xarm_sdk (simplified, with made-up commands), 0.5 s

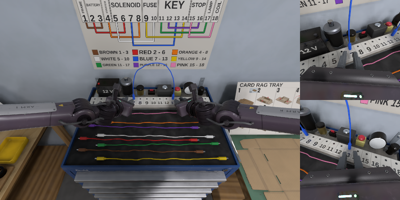R 627 -138 74, 81 28 -52, 39 -91 11, 18. L 626 103 75, 81 -27 -52, -38 -92 -11, 18. Base. Head 0 46. Camera 137 0 584, 70 0 -72, 0 -100 0
right.set_servo_cartesian([627.2, -137.8, 73.9, 167.7, -57.7, 33.5])
right.set_gripper_position(139)
left.set_servo_cartesian([625.9, 102.6, 75.4, -167.7, -57.7, -33.1])
left.set_gripper_position(139)
base.move(0.0, 0.0, 0.0)
head.move(0.1, 45.7)

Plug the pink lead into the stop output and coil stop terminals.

right.set_servo_cartesian([610.9, -169.7, 84.8, 162.5, -38.9, 48.7])
left.set_servo_cartesian([607.8, 125.5, 86.1, -162.5, -39.1, -48.2])
base.move(-0.1, -0.1, 0.0)
